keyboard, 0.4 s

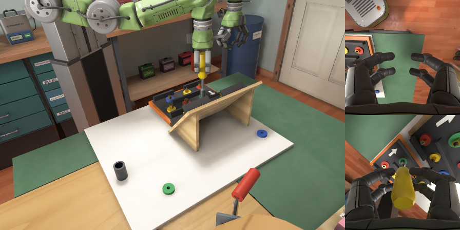R 81 379 788, 0 100 0, -12 0 -99, 26, tips 18 -21 130, 18 21 130, -18 21 130, -18 -21 130. L 221 372 970, 0 100 0, 86 0 51, 30, tips 18 23 131, 18 -23 131, -18 -22 130, -18 23 131. Base. Camera 529, -4 59 81, 100 7 0

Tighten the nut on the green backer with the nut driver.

R> f1 q1 x6 thumb 0 5 0 index 0 -5 0 middle 0 -5 0 ring 0 5 0
